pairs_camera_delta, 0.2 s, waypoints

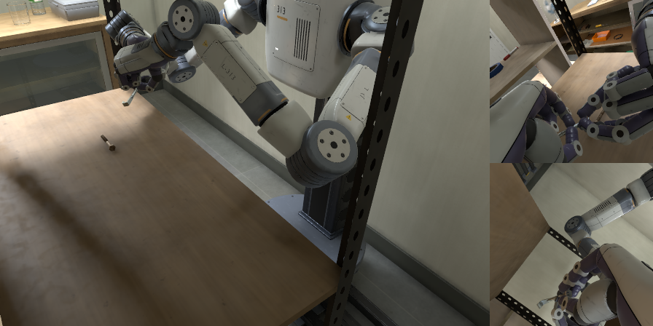R -223 -178 818, -11 67 -74, 99 17 1, 2, tips 15 36 124, 24 52 126, 6 54 125, -10 40 59, -21 40 53. L -229 -152 801, -21 66 72, 98 19 10, 0, tips 18 -39 106, 19 -52 108, 6 -45 63, -10 -42 56, -22 -42 51. Camera 1279, 1 -83 -56

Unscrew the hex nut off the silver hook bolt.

R: position x=+1 y=+0 z=+0 rotation rx=+3.5 ry=-19.1 rz=+20.9 grip=-2 thumb thumb_x=+1 thumb_y=+11 thumb_z=-4 index index_x=-2 index_y=-5 index_z=-2 middle middle_x=+0 middle_y=-3 middle_z=-1 ring ring_x=+0 ring_y=+1 ring_z=-1 little little_x=+0 little_y=+0 little_z=-1 | L: position x=+1 y=+0 z=+0 rotation rx=-1.5 ry=+7.2 rz=-7.9 grip=+1 thumb thumb_x=+3 thumb_y=-14 thumb_z=-7 index index_x=+4 index_y=+16 index_z=-14 ring ring_x=+0 ring_y=+1 ring_z=+1 little little_x=+1 little_y=+1 little_z=+1
